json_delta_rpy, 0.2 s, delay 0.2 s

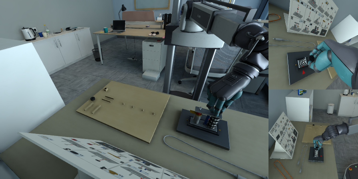R 721 195 113, 0 1 -100, 73 -69 0, 17, tips 15 31 121, 24 63 122, 7 61 122, -8 29 64, -17 31 56. Base. Camera 1119 88 443, -70 -40 -59, -46 89 -6

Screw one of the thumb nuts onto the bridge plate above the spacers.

{"arm": {"position": {"x": 0.1, "y": -0.3, "z": 0.6}, "rotation": {"roll": 0.0, "pitch": 0.4, "yaw": -23.2}, "grip": 0.02, "thumb": {"thumb_x": 0.8, "thumb_y": -2.6, "thumb_z": 0.7}, "index": {"index_x": 0.7, "index_y": 1.0, "index_z": 1.0}, "middle": {"middle_x": -0.6, "middle_y": 1.6, "middle_z": 1.2}}}
